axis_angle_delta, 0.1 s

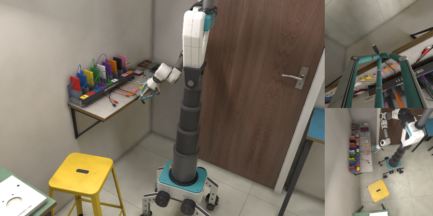R 378 -175 812, 54 -11 -84, 82 32 48, 0, tips 0 -4 201, 8 5 201, -4 4 201. Base. Camera -278 1327 1737, 27 -81 -52, -94 -34 4

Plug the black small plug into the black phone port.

position: 0.1 0.1 -0.9; rotation: -0.16 -0.99 0.00 6.9; thumb: 0.0 0.8 -0.3; index: -1.0 -0.6 -0.4; middle: 0.9 -0.6 -0.4
base: 0.0 0.0 0.0
